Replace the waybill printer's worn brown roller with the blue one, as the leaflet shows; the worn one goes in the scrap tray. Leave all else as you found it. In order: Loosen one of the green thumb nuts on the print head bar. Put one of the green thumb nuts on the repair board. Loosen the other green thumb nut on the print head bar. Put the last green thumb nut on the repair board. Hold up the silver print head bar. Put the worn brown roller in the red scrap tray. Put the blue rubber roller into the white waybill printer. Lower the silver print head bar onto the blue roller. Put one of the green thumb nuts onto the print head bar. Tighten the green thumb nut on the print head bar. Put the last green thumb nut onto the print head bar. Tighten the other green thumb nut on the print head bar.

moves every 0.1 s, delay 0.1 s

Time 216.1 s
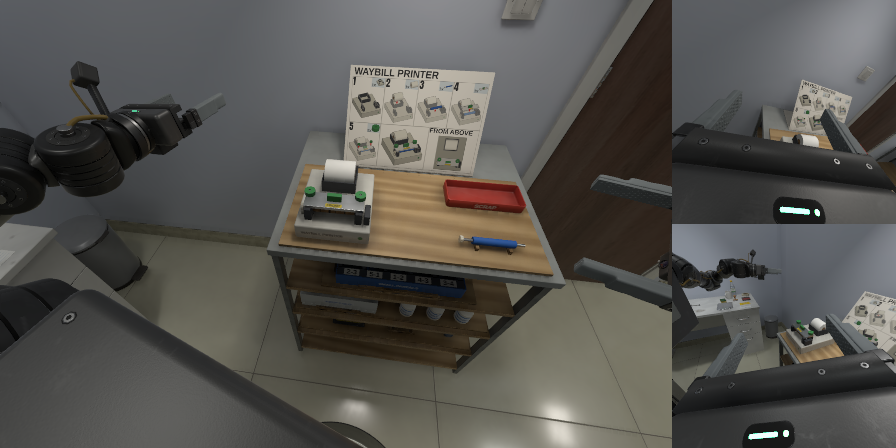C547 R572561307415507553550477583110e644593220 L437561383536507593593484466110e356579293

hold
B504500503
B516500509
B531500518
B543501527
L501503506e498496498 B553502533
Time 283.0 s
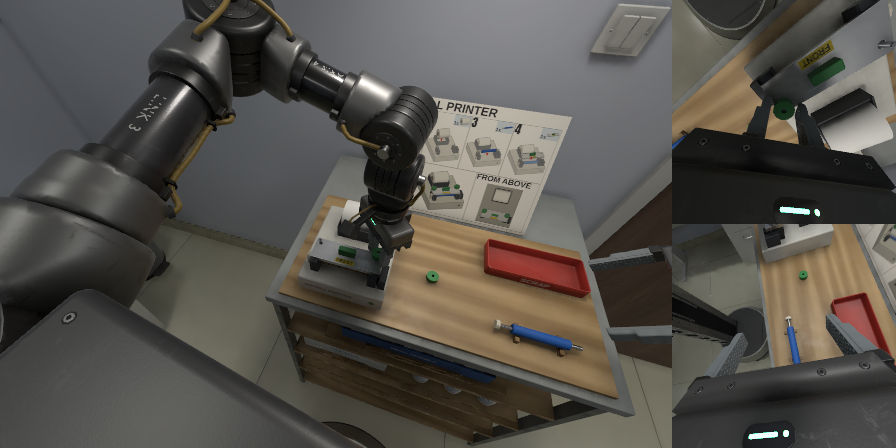C547 R601602304433571524534500594110e653542223 L522623339500600500470500595034e469529354

L499500500500556500500e502491497
L499500500500557500500
L500499500500557500500
L500499500500557500500e503491496
L500500500500556500500
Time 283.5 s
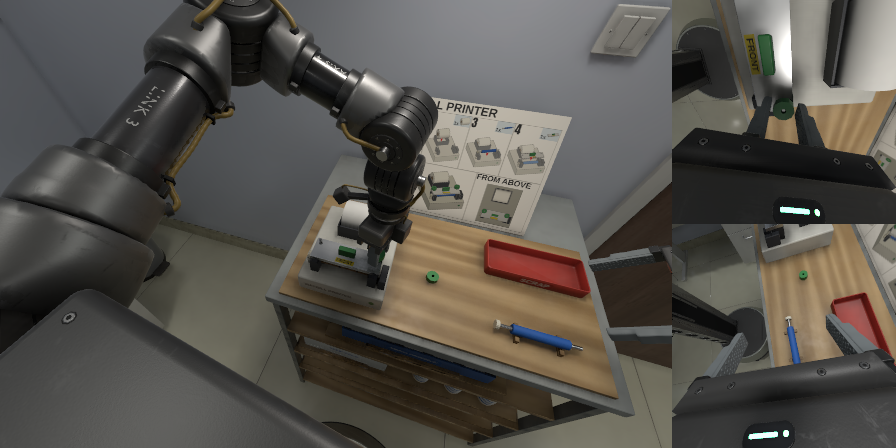C547 R601602304433571524534500594110e653542223 L522623339500600500567500574034e470525353

L500500499500556500500
L500500499500557500500e503490496
L499500500500557500500
L500499500500557500500
L500500500500557500500e503491496
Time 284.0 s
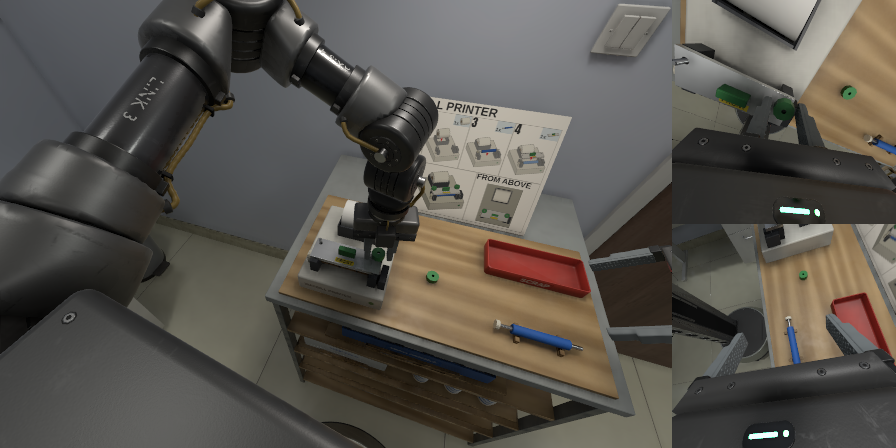C547 R601602304433571524534500594110e653542223 L522623339500600500595500469034e472519350

L500500500500557500500
L500499500500556500500
L500500500499556500500e503491495
L500500500499557500500e501496498
L500500501500557500500
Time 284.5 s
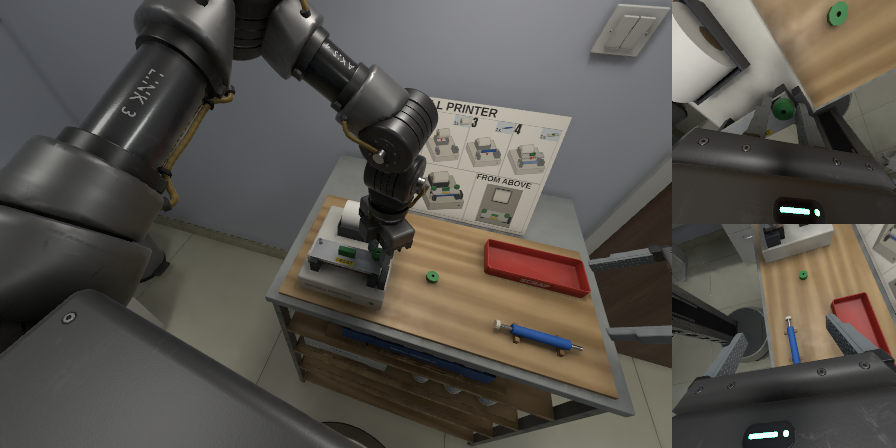C547 R601602304433571524534500594110e653542223 L522623339500600500531500405034e474516348

L500500500500557500500
L500500500500557500500e498501501
L499500500500557500500e497505503
L499500500500556500500
L500499500499556500500e499501501
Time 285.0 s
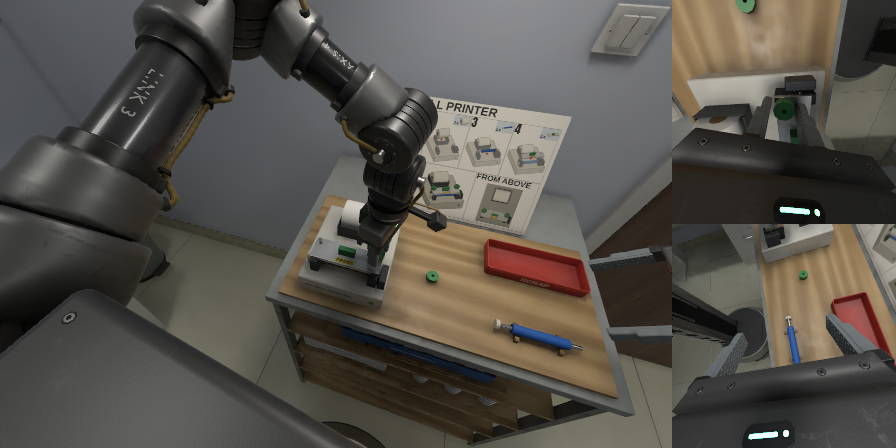C547 R601602304433571524534500594110e653542223 L522623339500600500433500425034e474516348

L500499500499553500500
L500500500500534500500
hold
L500500499500502500500
L500500500500500500480
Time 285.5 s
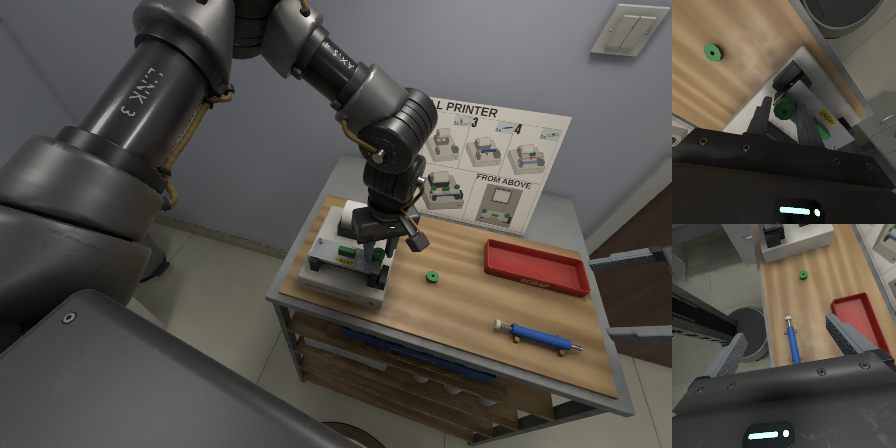C547 R601602304433571524534500594110e653542223 L522623339500600500403500478034e474515348

hold
hold
hold
hold
hold
L500500500500496500500
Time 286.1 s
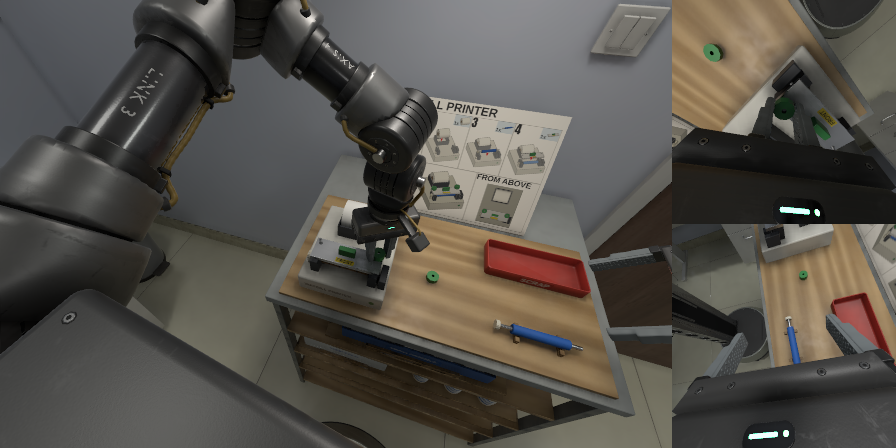C547 R601602304433571524534500594110e653542223 L522623339500600500403500478026e474515348

L500500500500477500500
L500500500500455500500
L500500500500446500500
L500500500500443500500
L500500500500443500500
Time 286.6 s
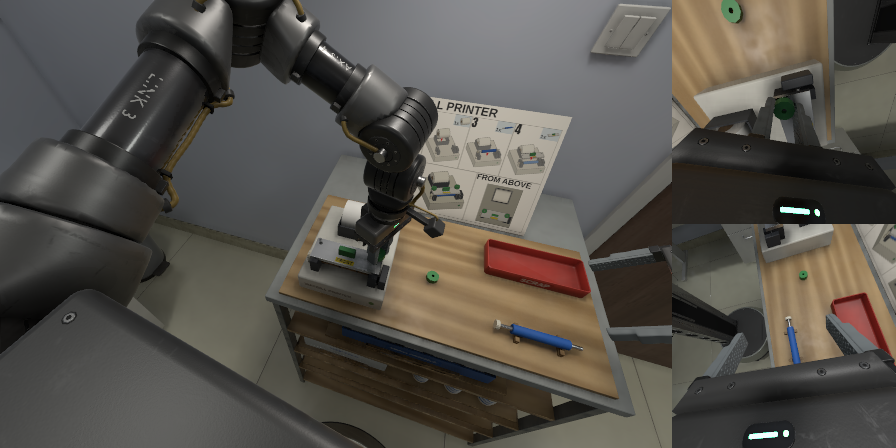C547 R601602304433571524534500594110e653542223 L522623339500600500443500418026e472519350

L501500500501443500500
L501500500501443500500
L501500500500443500500e497506503
L501500500501443500500
L501500500501442500500
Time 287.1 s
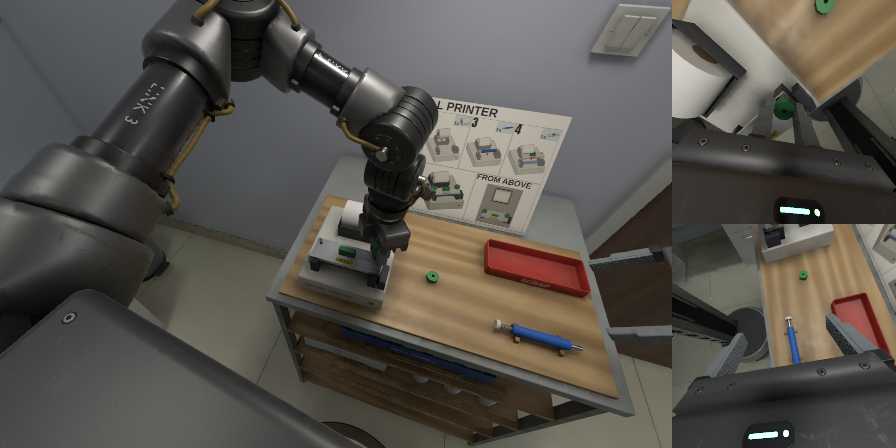C547 R601602304433571524534500594110e653542223 L522623339500600500533500406026e471523352

L501500500501442500500
L501500501501443500500e498507503
L500500501501444500500
L500500501501443500500
L500500501501443500500e499506502
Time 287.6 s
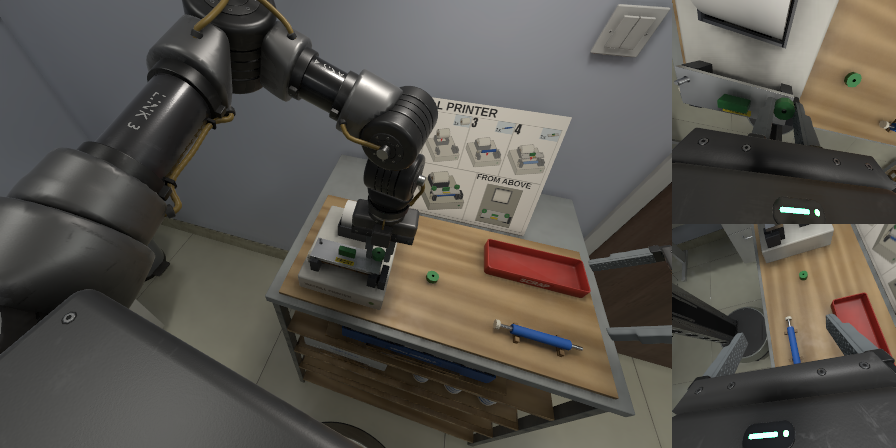C547 R601602304433571524534500594110e653542223 L522623339500600500598500483026e469528354

L500500501501444500500
L500500501501443500500e502499499
L500500501500443500500e501494498
L500500501500443500500
L500500501500443501500
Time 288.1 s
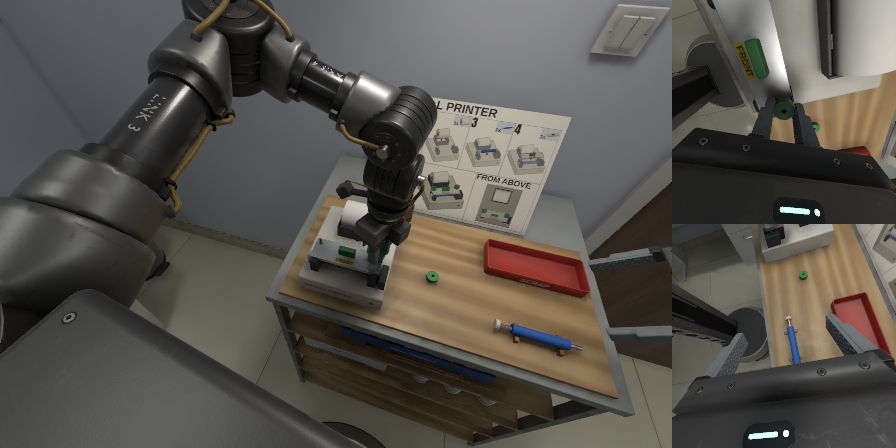C547 R601602304433571524534500594110e653542223 L522623339500600500565500576026e469529355

L500500500500443500500e501497499
L500500500500443500500
L500500500500443500500e500500500
L500500500500447500500
L500500500500467500500
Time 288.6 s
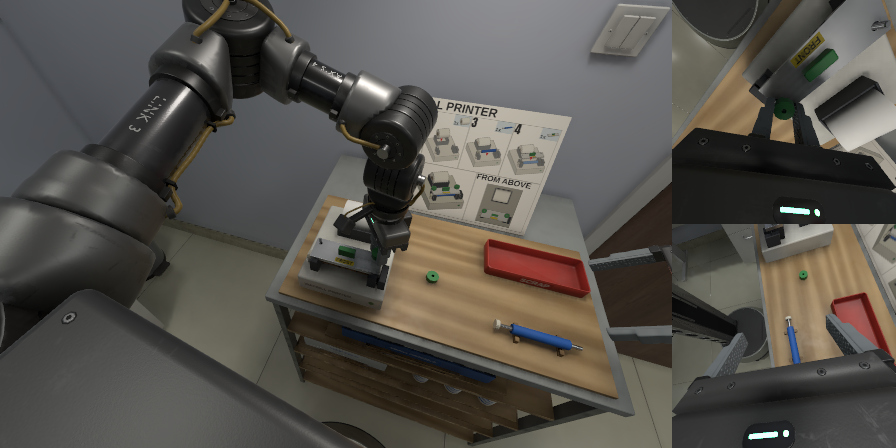C547 R601602304433571524534500594110e653542223 L522623339500600500467500594026e468530355

L500500500500488500500
hold
hold
L500500500500500500510
L500500500500500500508
hold
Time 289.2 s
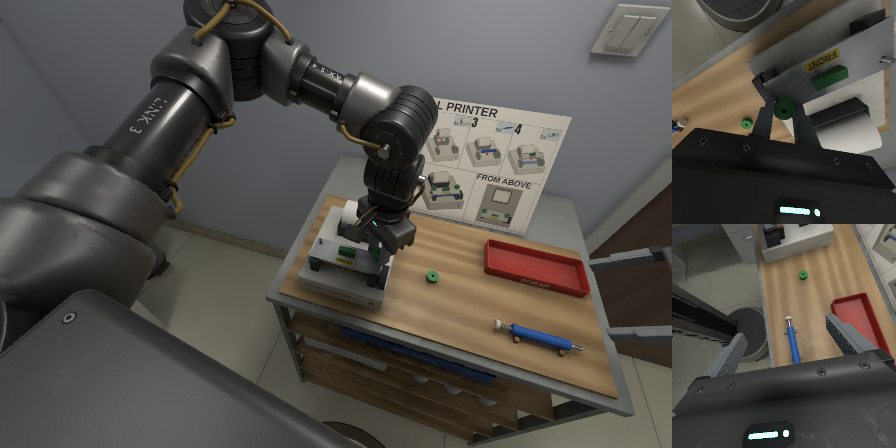C547 R601602304433571524534500594110e653542223 L522623339500600500449500586026e468531355

hold
L499500500500512500500
L499500500500535500500
L500499500500551500500e503491497
L500500500500556500500
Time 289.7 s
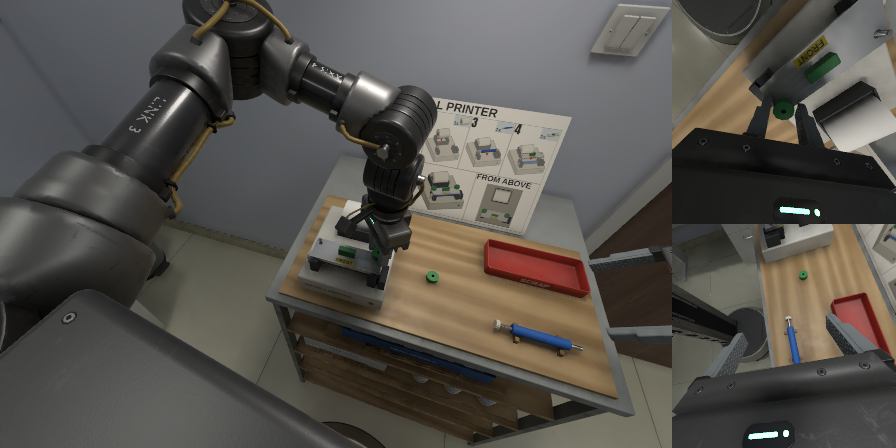C547 R601602304433571524534500594110e653542223 L522623339500600500490500599034e469529354

L500500499500556500500
L500500499500557500500e503490496
L500499500500557500500
L499499500500557500500
L499500500500556500500
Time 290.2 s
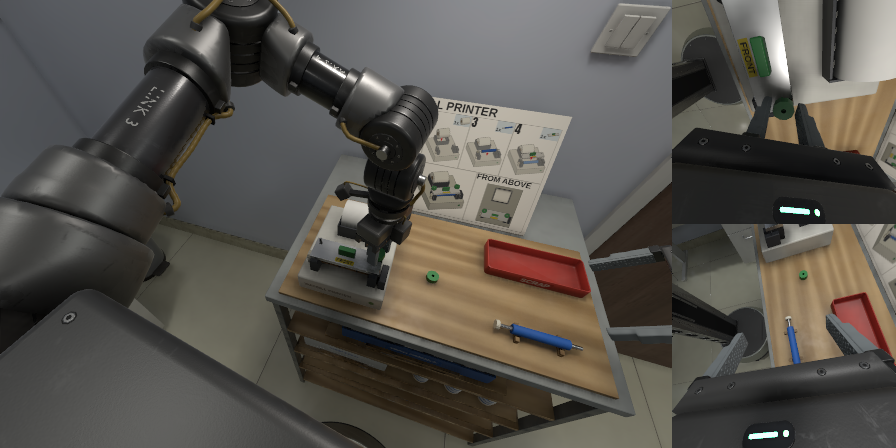C547 R601602304433571524534500594110e653542223 L522623339500600500581500559034e470525353

L500500500500557500500e504491496
L500500500500558500500
L500500500500557500500
L500500500500556500500e503491496
L500499500500557500500
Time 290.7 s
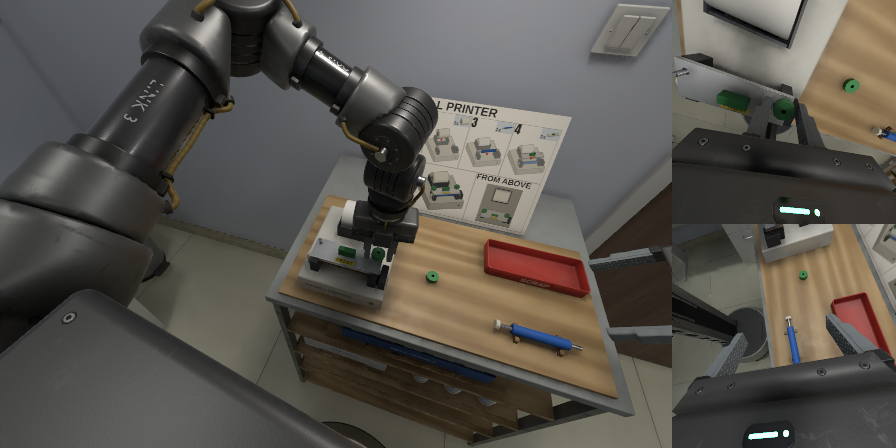C547 R601602304433571524534500594110e653542223 L522623339500600500595500469034e471522351

L499499500500557500500
L500500500500557500500e504491495
L500500500500556500500
L500500500500556500500
L500500500499557500500
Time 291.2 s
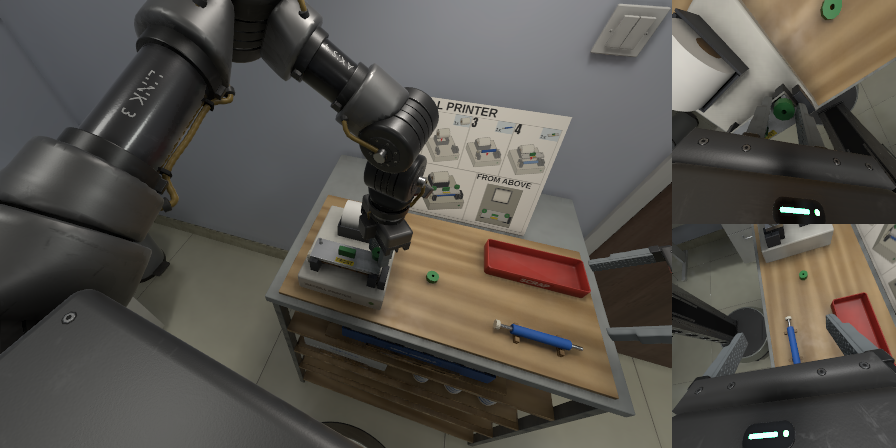C547 R601602304433571524534500594110e653542223 L522623339500600500521500402034e474517349

L499500500500557500500e499500500
L500499500500557500500
L500500500499556500500
L500500500499556500500e499501501
L500500500500557500500
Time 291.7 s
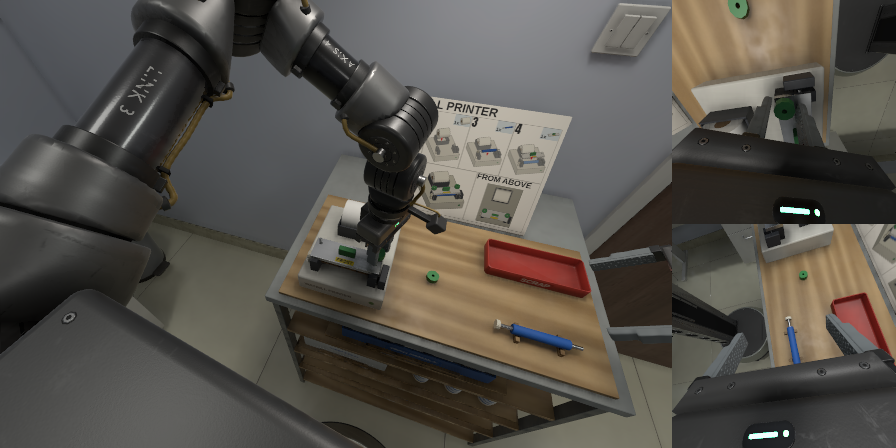C547 R601602304433571524534500594110e653542223 L522623339500600500426500432034e474515348

L500500500500545500500
L500500500500523500500
hold
hold
L499500500500499500480
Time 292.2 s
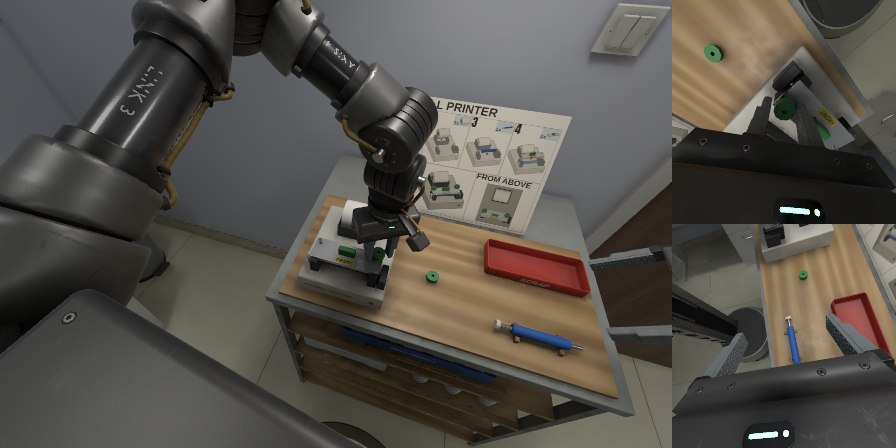C547 R601602304433571524534500594110e653542223 L522623339500600500402500478034e474515347

hold
hold
hold
L500499500500488500500
L500499500500465500500
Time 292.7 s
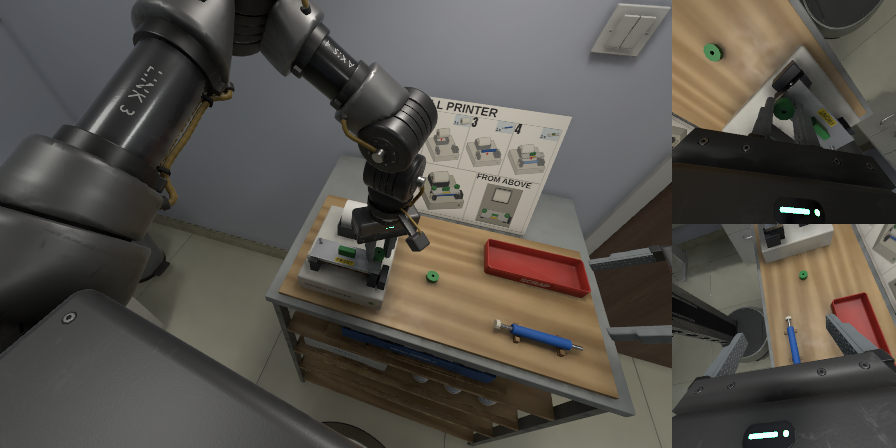C547 R601602304433571524534500594110e653542223 L522623339500600500404500471026e474515348

L500499500500449500500
L500499500500444500500
L500499500500443500500
L500499500500443500500e497507504
L500499500501444500500
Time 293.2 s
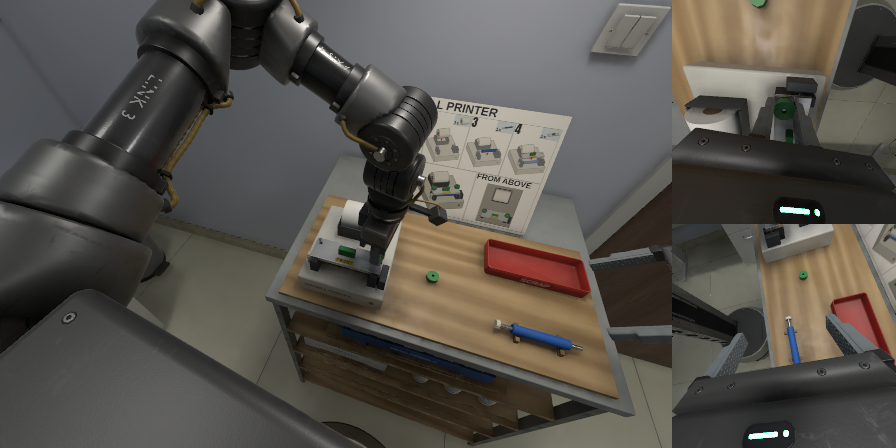C547 R601602304433571524534500594110e653542223 L522623339500600500473500404026e472520351

L501499500501444500500
L501499500500443500500
L500499500500444500500e497506503
L500499500501443500500
L500499500501443500500
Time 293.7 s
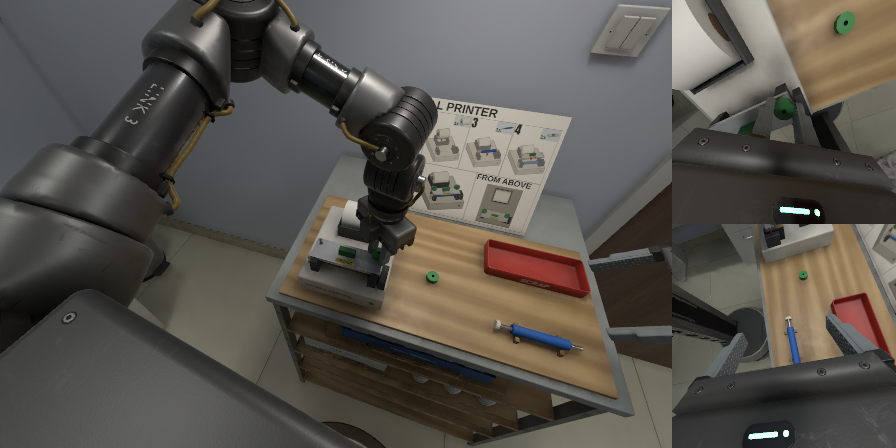C547 R601602304433571524534500594110e653542223 L522623338500600500569500428026e470524353

L500499500500443500500
L500499501500443500500e498506502
L500499501501444500500
L500499501501444500500
L500499501500443500500
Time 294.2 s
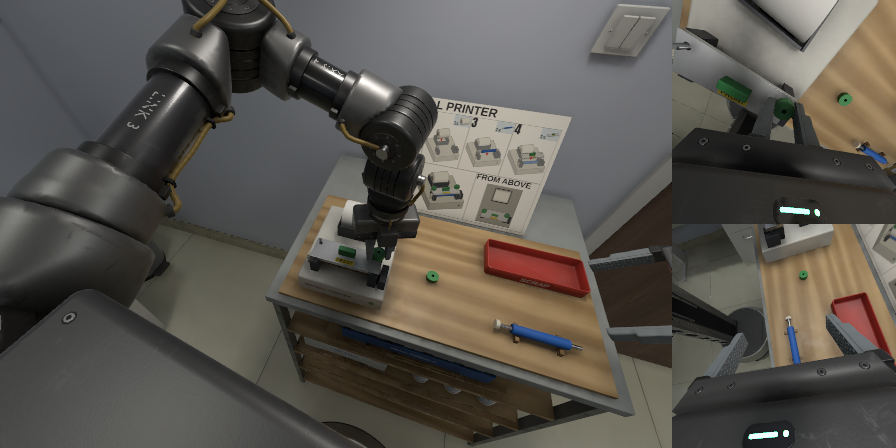C547 R601602304433571524534500594110e653542223 L522623339500600500599500513026e469528354

L500499501500443500500e500504501
L500499501500443500500e502494498
L500499500500443500500
L500499500500444500500e500502500
L500499500500443500500
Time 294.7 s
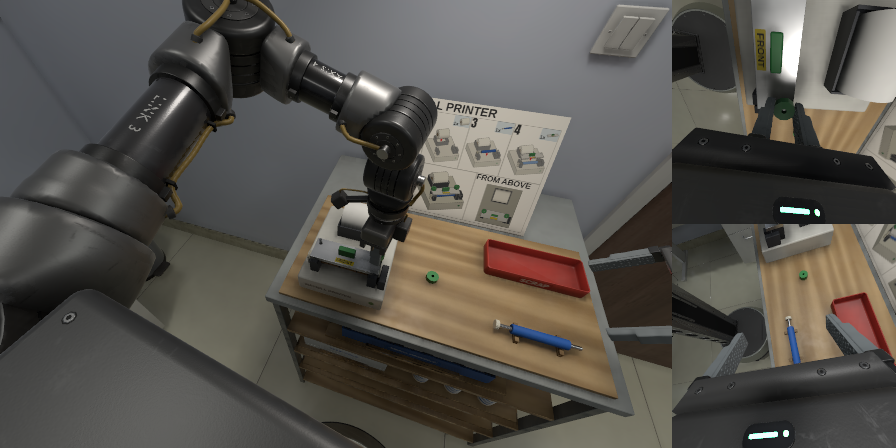C547 R601602304433571524534500594110e653542223 L522623338500600500528500596026e468530355

L500499500500443500500e502495498
L500499500500444500500
L500498500500456501500
L499497500500478500500
L500497500500494500500e499494499
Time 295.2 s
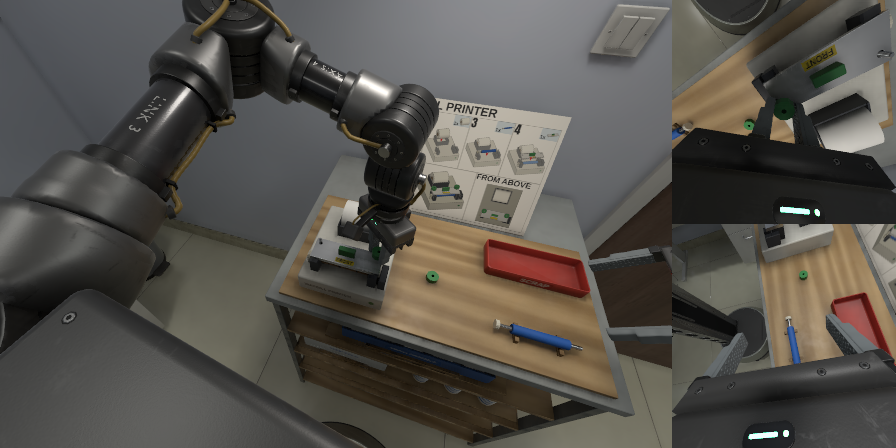C547 R601602304433571524534500594110e653542223 L522622339500600500450500587026e469530355

hold
hold
hold
hold
L499489500500510500500
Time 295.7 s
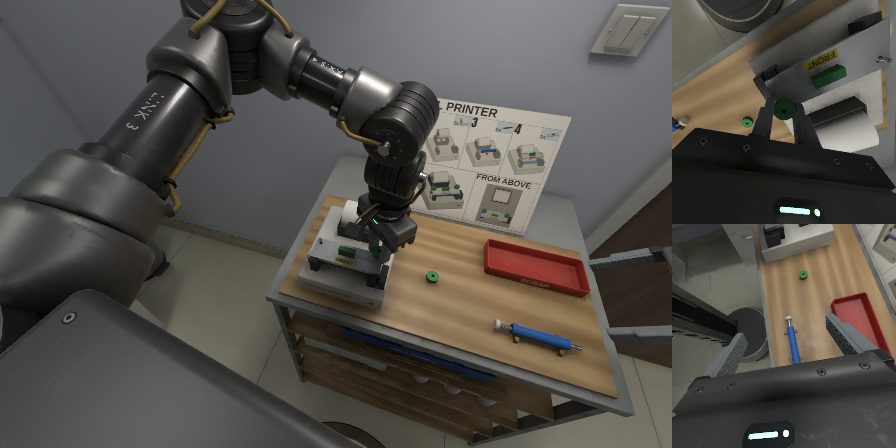C547 R601602304433571524534500594110e653542223 L522622339500600500448500586026e469528354

L500479500500520500500
L506477497500530500500
L513482493500539500500
L520490490500545500500e521485488
L526496489500549500500
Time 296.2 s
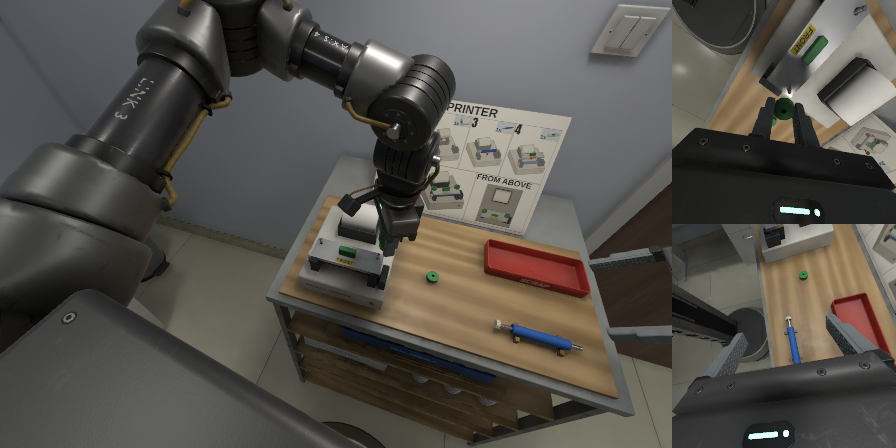C547 R601602304433571524534500594110e653542223 L526613337500600500497500600026e470522352

L528499487500549500500
L528500487500550500500
L526502487500550500500
L524504488500550500500e526494484
L522506490500550499500e524494484
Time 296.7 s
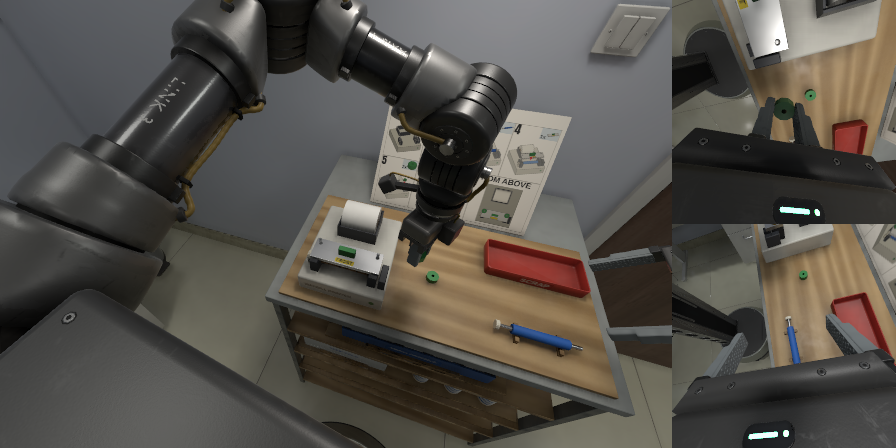C547 R601602304433571524534500594110e653542223 L540613330499600500578501563026e485518344

L520509491500549499500
L517516492500540499500
L514523493500529500500
L511534495500523500500
L507544497500520499500
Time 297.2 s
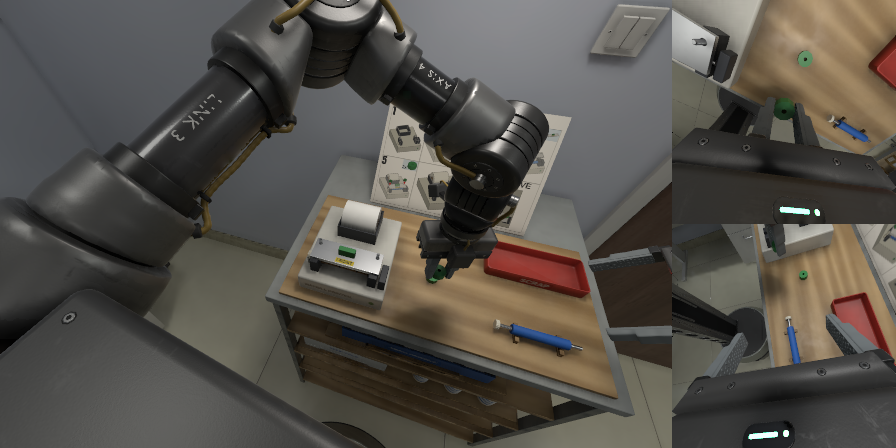C547 R601602304433571524534500594110e653542223 L550622325499600500600501495026e497519338

L503548499500517499500
L500544500500514499500e509535503
L499533500501510500500e505529503
L499523499501506500500
L500516500500503500500
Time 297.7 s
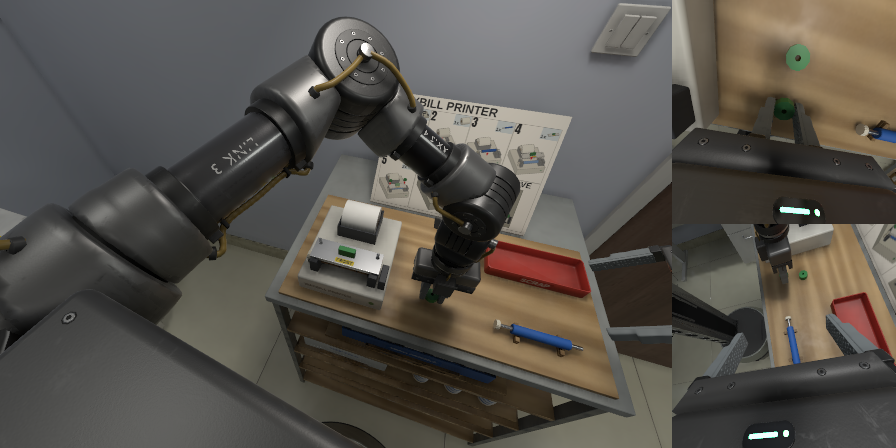C547 R601602304433571524534500594110e653542222 L551643325500600500595500469026e503536338

L500512500
L500507500
hold
hold
L499501500500500500510
L499501500500500500508
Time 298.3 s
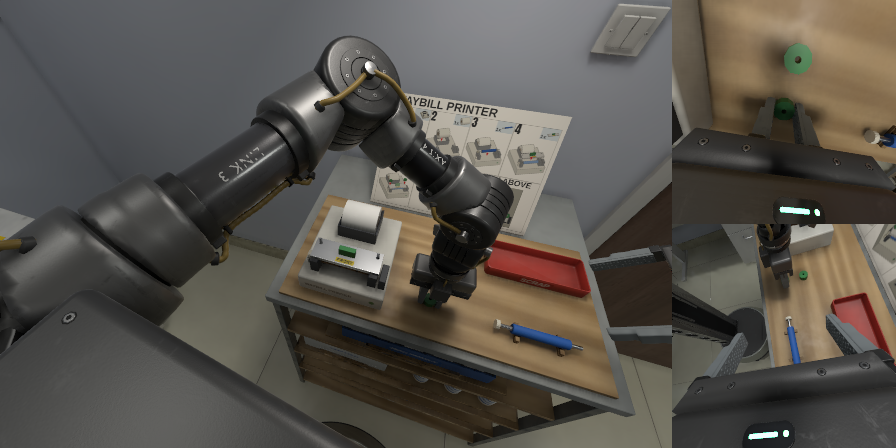C547 R601602304433571524534500594110e653542223 L551647325500600500595500467026e504540338

hold
L500500500
L500494500500501499500
L500485500500503498500
L501472500499505498500
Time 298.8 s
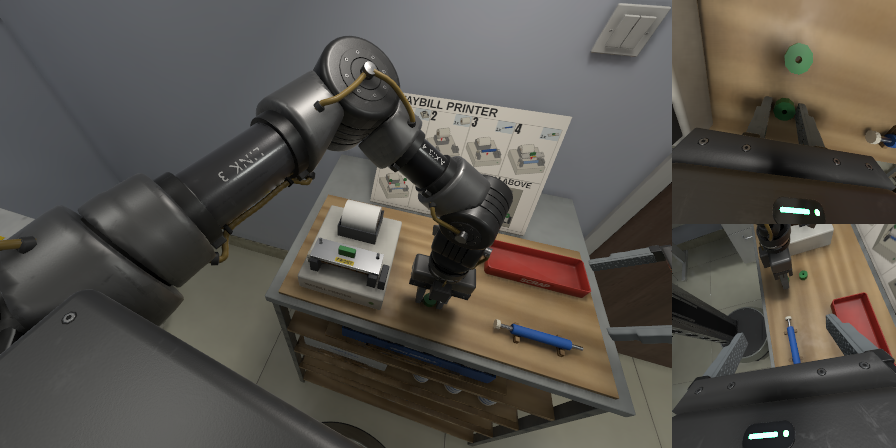C547 R601602304433571524534500594110e653542223 L551647325500600500594500467034e503540338

L501460499499507497500
L500453499499508496500
L499450500499509495500e479460502
L494453502499510494496
L488460504499511494500
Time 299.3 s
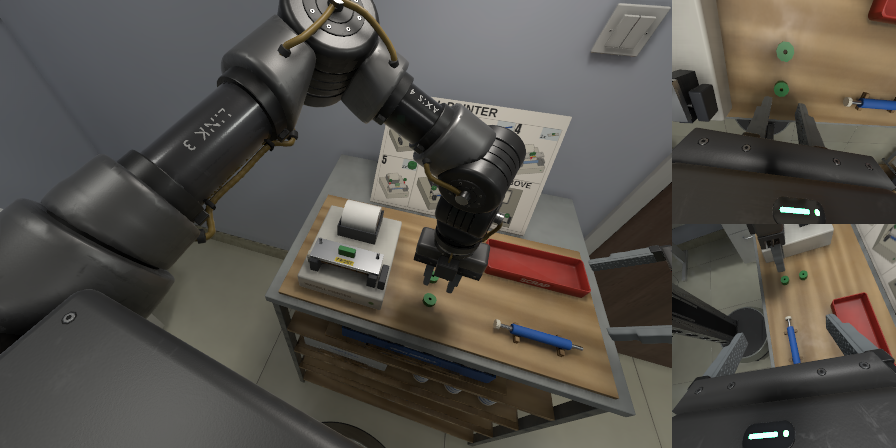C547 R601602304433571524534500594110e653542223 L551623325508600498588492453034e492520341

L483471506499515492500
L480479508499521489500
L475488509500525486500
L471494510502526484500
L467498511503526484500
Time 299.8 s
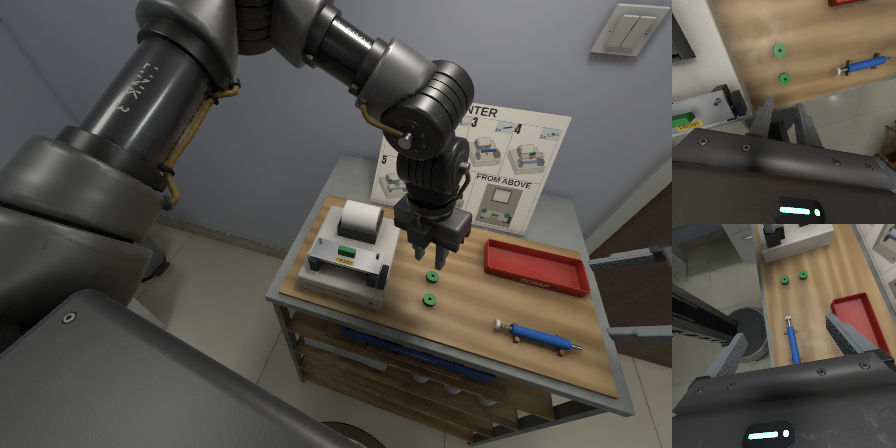C547 R601602304433570524534500594110e653542223 L541611329526596492563477426030e466515350

L465500511504526484500e433512516
L464501512506525483500e428516512
L464501512507524482500e426522507
L463501513508524482500e426526501
L463501513509523482500e430526494
